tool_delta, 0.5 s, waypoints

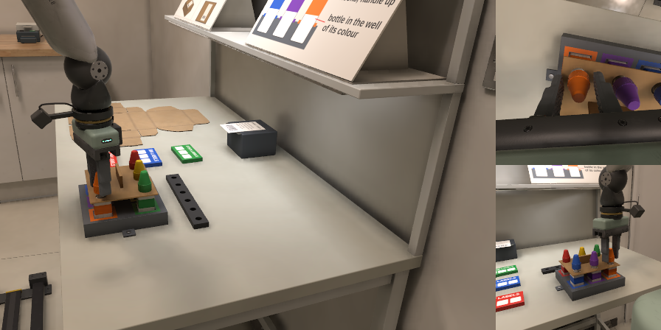R -265 371 749, 0 100 1, -62 0 78, 37. Base. Camera 465, 2 39 92, 100 -5 0

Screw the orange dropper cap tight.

R500501500500500499485 B500500500
